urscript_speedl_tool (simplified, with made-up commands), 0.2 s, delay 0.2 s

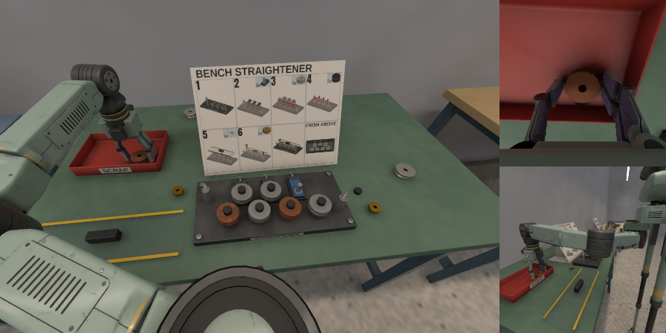R -354 471 464, 0 100 0, 99 0 11, 64. Base. Head -7 49. Camera 496, 0 75 66, 100 0 0

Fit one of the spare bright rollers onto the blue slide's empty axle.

speedl(in_tool([0.078, 0.088, -0.137, 0.00, 0.01, 0.57]), a=5)
rq_move(111)
set_base([0.000, 0.000, 0.00])
set_head([0.00, 0.00])
